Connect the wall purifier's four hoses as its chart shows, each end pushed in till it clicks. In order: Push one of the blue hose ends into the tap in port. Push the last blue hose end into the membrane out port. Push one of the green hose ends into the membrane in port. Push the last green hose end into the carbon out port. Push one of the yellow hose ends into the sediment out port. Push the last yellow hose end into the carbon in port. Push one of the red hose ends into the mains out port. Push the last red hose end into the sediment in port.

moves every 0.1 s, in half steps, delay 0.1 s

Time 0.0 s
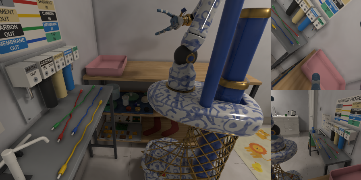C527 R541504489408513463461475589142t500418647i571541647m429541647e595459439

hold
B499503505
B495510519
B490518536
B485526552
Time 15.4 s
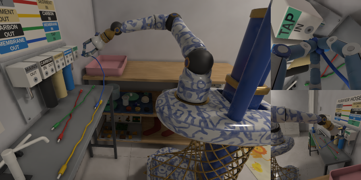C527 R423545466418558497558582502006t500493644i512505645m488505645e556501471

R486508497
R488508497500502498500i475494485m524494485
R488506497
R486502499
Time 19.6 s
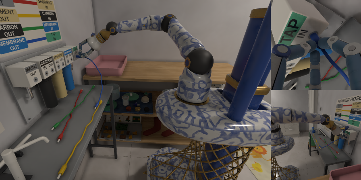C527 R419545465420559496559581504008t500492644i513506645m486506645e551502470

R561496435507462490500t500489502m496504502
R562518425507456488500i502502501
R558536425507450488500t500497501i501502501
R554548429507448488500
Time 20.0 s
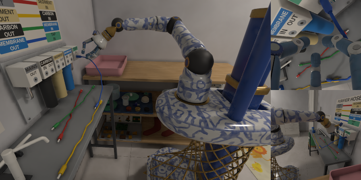C527 R431544452426564480560577522026t500480646i518510646m481511646e559506474

R547556436507450486500
R543560438509450486500
R541560438509448488500
R539562438509448488500
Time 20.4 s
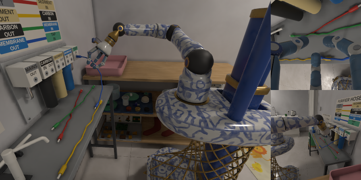C527 R442555438442571461553570548027t500478647i519511647m481511647e559516477

R535566440509450486500
R535574440509450486500
R533580444509450488500
R531586448509452488500
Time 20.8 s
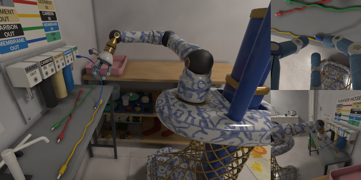C527 R451569425465578448537562569027t500478647i519511647m481511647e552525478

R522582459507460488500
R515568473504470492500
R509546486504480494500
R502524494504490498500
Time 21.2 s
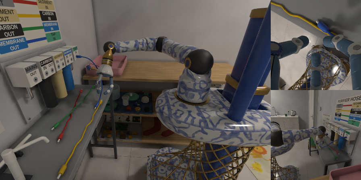C527 R456586416486582444519557580027t500478647i519511647m481511647e543532476

R500512498502496498500
hold
hold
hold
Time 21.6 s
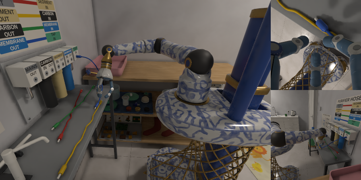C527 R457590415490583445516556582027t500478647i519511647m481511647e541534475

hold
hold
R500498498e500506500
hold
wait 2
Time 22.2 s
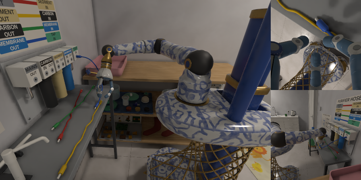C527 R457589415490583445516556582027t500478647i519511647m481511647e541534475

hold
R492510494500504500500
R483520487500506500500
R475528483502508500500
R475530481502510500500
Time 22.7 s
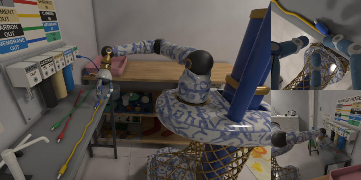C527 R455591414489583445518556581027t500478647i519511647m481511647e539535475

R481532483502510500500
R485530487502510502500
R490522491
R496514494500504500500
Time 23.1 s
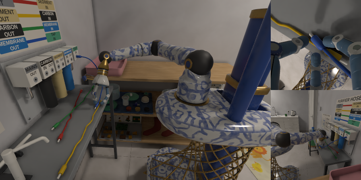C527 R450598411485584447523555580027t500478647i519511647m481511647e535537473

R498508498
hold
hold
Rt500503500i498499500m503499500
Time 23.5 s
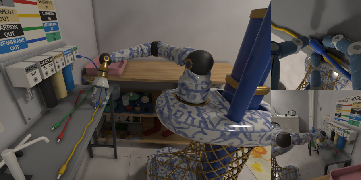C527 R450600410484584448525555580027t500478647i519511646m481510647e535538473

Rt500506500i496498500m504498500
Rm504498500
Rt500506500i496498500m505498500
Rt500506500i496498500m505498500
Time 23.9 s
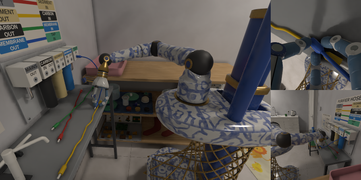C527 R450600410484584448525555580019t500483647i516509647m484509647e535538473

Rt500500499i499500500m505497500
Rt500499499m506497499
Ri500500499m506496499
Rm506496499
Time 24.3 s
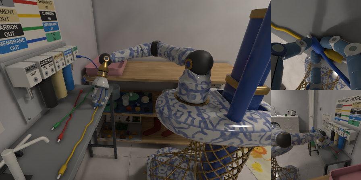C527 R450600410484584448525555580015t500484647i515509647m489507647e535538473

Ri498499499m502499499
Rt500506498i492495497m507496496
Rt500511496i485492493m513493492
R500498500t500513494i482490490m516491489
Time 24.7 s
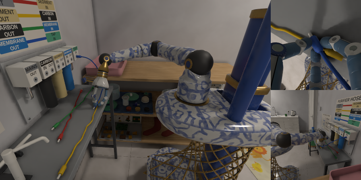C527 R450600410484584448525555580012t500485646i514508646m491505647e535538473

R500490500t500513494m516491489
R500482500
R502476500
R502474504
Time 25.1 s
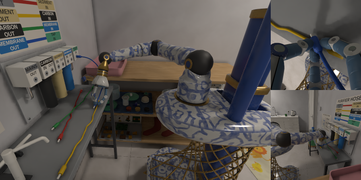C527 R450598410484584448525555580008t500487646i513508646m492502645e535537473

R500474506
R500478506
hold
R502496502
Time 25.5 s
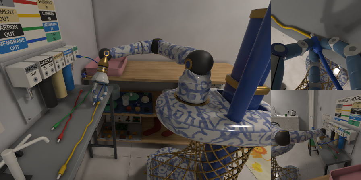C527 R450593411484584448525555580008t500487646i513509646m492502645e536534473

R500498500
R500498500
R500496502500502500500
R497484512500508504500
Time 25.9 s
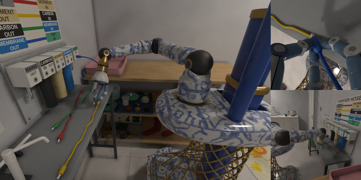C527 R450593411484584448525555580008t500487646i513508646m491502645e536534473

R493468524498514506500
R490446540493526510500
R485432551489536513500e561484521
R485426555489540517500t500507496i489492494m512497494e563482519
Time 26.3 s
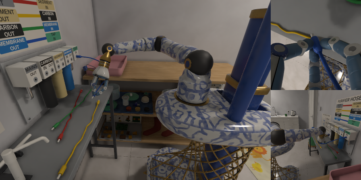C527 R448584417472581448533558574008t500487646i513508646m491502645e541531475

R485430551489542517500t500508496m513497494e561480515
R483432549489542515500e560474511
R481434549489542517500i488492494m513496493
R480436547489542517500
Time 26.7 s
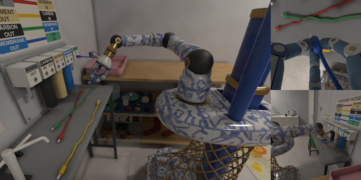C527 R444569428448573455546568557009t500487646i513508646m491502646e554526478

R478436547489542517500i487491493m514495492
R472438547489542517500t500510495i485490492m516494491
R464442546489542517500t500511494i484490490m517494489
R452448544489540515500
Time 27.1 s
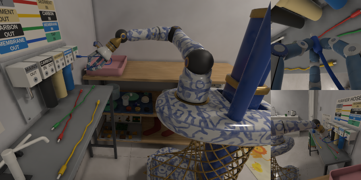C527 R438556439428562469552578536009t500487646i513508646m491502646e562517478

R442456541491538516500
R442472531493532514500m517494490
R453488518495522510500
R468496508498512506500
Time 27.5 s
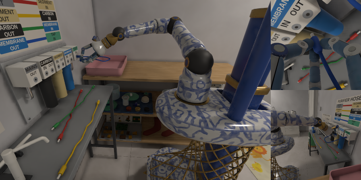C527 R426548447417553484551584518008t500487646i513508646m491502646e558505473

R480500505500508504500
R492502502
hold
hold
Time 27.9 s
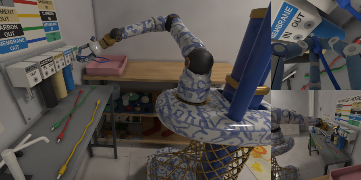C527 R422548447415551488550586515008t500487646i513508646m491502646e554501471

hold
hold
hold
hold
hold
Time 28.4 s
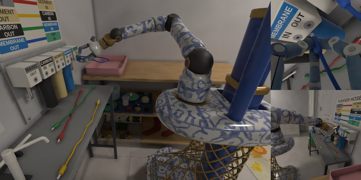C527 R422548448415551488550585515008t500487646i513508646m491502646e554501471

hold
R488498501500502500500t500512494i483488490m520493488
R480498501500506498500t500513493i482487488m521492486
R480500501i481487488
R486500501
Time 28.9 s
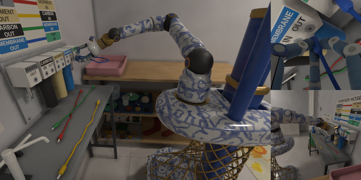C527 R420548448415552490551585513008t500487646i513508646m492502646e552501470

R488498501
R488498501
R488500501
R490500501
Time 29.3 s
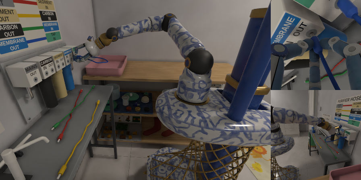C527 R417548448415552491551585513008t500488645i513508646m492502646e549501470

hold
R490502499
hold
hold
hold
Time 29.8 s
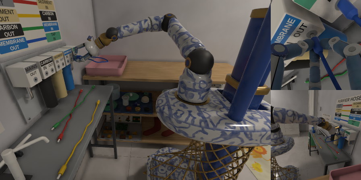C527 R417548448415552491551585513008t500488645i513509646m492502645e549501470

Rt500515492i478484484m524490483
R488504497t500519489i473482479m529488478
R486504497i472481478m529487477
R484504497t500519489
R482504499m529487476
R480504499t500520488i472481479m528486478
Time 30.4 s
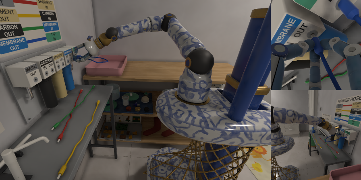C527 R417548448415552491551585513007t500489644i512509646m492502645e548501469

R480506499
R478506499
R478508499
R476508499
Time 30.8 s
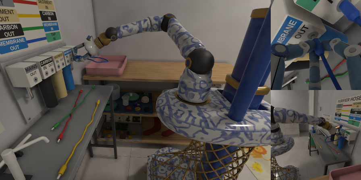C527 R416548448415552491551585513006t500491643i511512646m491501645e548502469

R476510501t500516490i475476478m528491479
R482508503i479474480m527492480
R484508503
Rt500515491i479475479
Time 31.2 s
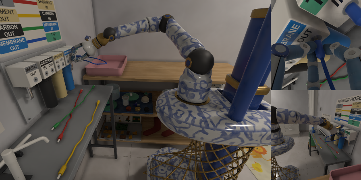C527 R413548447415552490550585514006t500493642i505516645m492497644e545503469

R490508503e494508502
R494508504e498510504
R498508502
R500508502
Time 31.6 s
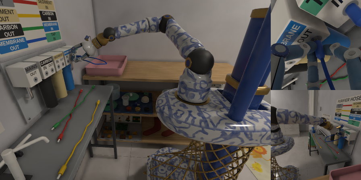C527 R413548448415552490550585514006t500493642i505517644m492497644e546503469

R500506502
R500506502
hold
hold
R500506502t500508496i488488492m515495491
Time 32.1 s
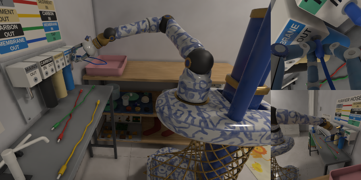C527 R414548448415552490550585514006t500492642i505516645m492497644e546503470

R502506502t500501500i499500500m501500500
Rt500499500i501500500m499501500
R504502502t500500499i499499499m501500499
R506498500498504498500i500499499m501500499
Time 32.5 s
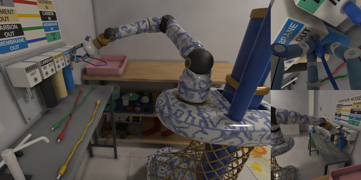C527 R414548448415552490550585513010t500491643i507517646m489497645e546503470

R510490501498506496500t500499500i500500499m501500499
R516482499496512494500t500492501i507500499m494507500
R524476499496516492500t500489503i509500500m491509501
R528476499497516490500t500491503i512495500m491513501
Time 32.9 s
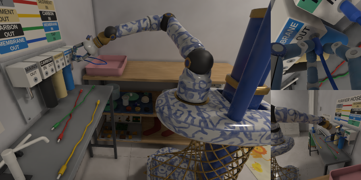C527 R416547448416554494553584510014t500488643i509518646m488498645e548499468

R528478501495516488500i507494501m495509501
R522482501495514490500m499505501
R518484499496512494500t500499501
R512490499498508496500
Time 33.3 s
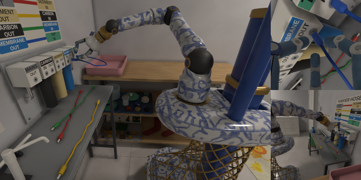C527 R422542448420560501560580500028t500479646i519512646m480510646e551492465

R508494500500506496500
hold
hold
hold
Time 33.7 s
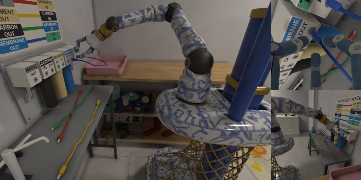C527 R424541448421562504561579497028t500478647i519512646m481511647e552489463

hold
R498502500t500502500i499499500m502499500
R494506500t500503499i498498499m504499499
R488512499498500500500t500508497i490494496m511494495
R484516499t500501500i500499500m501499500
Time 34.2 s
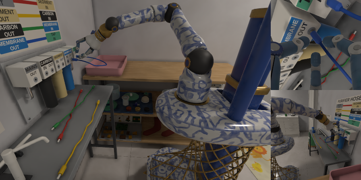C527 R423542448421562504562579497025t500480646i518511646m482510646e551489463

R484518499t500506498i493496497m507496497
R484518499t500497502i504502503m495503503
R488516499t500497501
R490512499
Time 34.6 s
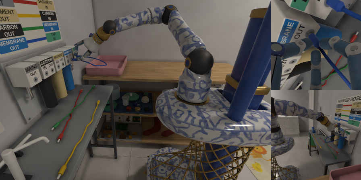C527 R419546448421562504562579496016t500483646i514508645m487508645e547491463

R494508502
R496506502
hold
hold
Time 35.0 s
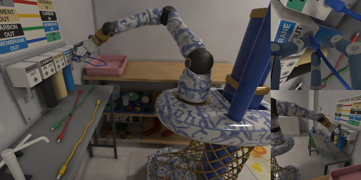C527 R418547448421562504562579497023t500480646i517510647m483510647e546493464

Rt500502501i497498500m503498500
Rt500504501i495497500m505497500
Rt500505500
Rt500506499i494497499m501499499
Rt500506499i495497499m500500499
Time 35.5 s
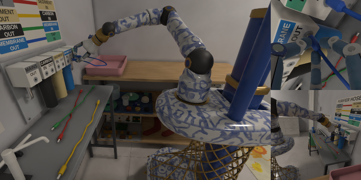C527 R418547448421562504562579497015t500484647i513507647m486508647e546493464

Rt500505500i495497500
Rt500504500i496498500
Rt500504500i498499500
Rt500505500i500500499
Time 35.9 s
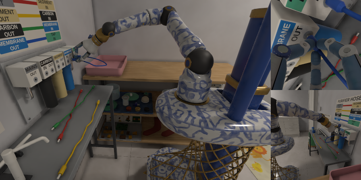C527 R418547448421562504562579497009t500490647i509505647m485509647e546493464

Rt500502499i496498498m504498499
Rt500504497i491495495m508495496
hold
Rt500505497m508496496
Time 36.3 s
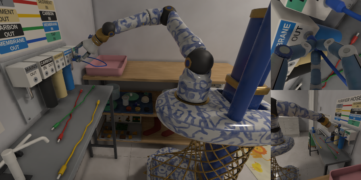C527 R418547448421562504562579497006t500492646i507504646m486508647e546493464

Rm507497497
Rt500504498
hold
R498498502
R498496504
R498498504
